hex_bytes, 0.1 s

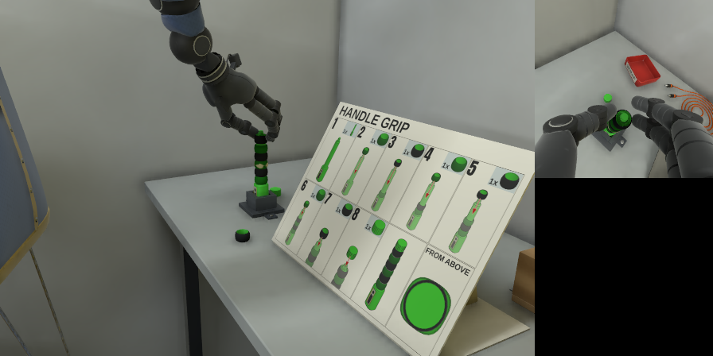R -15 245 1055, 47 73 51, 85 -21 -48, 21, tips 0 -22 177, 15 20 177, -15 23 178. Camera 431, 0 32 95, 100 0 0

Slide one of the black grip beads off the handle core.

85681E79E800800800F4D800800800800800800800800800
